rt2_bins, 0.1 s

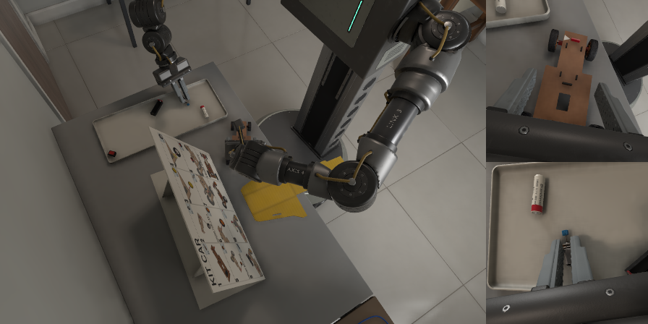R 474 -213 26, -1 54 -84, 100 3 0, 11. L 422 36 36, -40 -56 -72, -81 59 -1, 74. Base. Camera 801 436 1032, -31 -31 -90, -79 61 6

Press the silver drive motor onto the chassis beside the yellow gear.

0 127 132 134 128 128 132 239 129 130 135 128 128 128 84 128 128 128
